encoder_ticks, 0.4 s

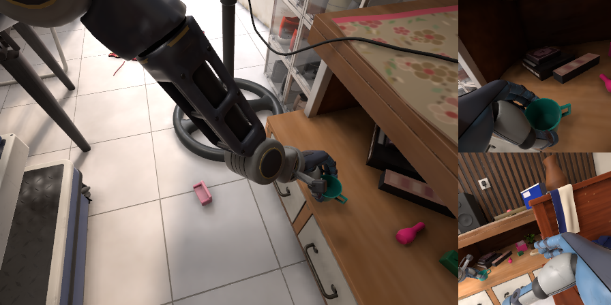R joints 92 48 30 137 94 60 -109, 526 -324 450, 56 77 -29, 82 -55 13, 81, tips 13 -10 103, 18 89 104, 3 90 105, -11 90 102. L joints -6 65 12 85 41 -29 11, 884 -15 287, 41 -42 -81, -76 -64 -5, 45, tips 11 -8 105, 17 -67 105, 3 -64 105, -10 -59 102. Torso joints 20. Camera 621 -202 748, 16 57 -81, 96 -27 0
3090,2593,2387,3610,3112,2727,808,81,13,-10,103,18,89,104,3,90,105,-11,90,102,1979,2788,2189,3015,2512,1713,2174,45,11,-8,105,17,-67,105,3,-64,105,-10,-59,102,20

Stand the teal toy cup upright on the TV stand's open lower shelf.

3090,2593,2387,3609,3111,2727,808,81,13,-10,103,18,89,104,3,90,105,-11,90,102,1937,2882,2131,2830,2616,1798,2093,30,12,-16,104,18,-61,105,3,-62,105,-10,-59,102,20
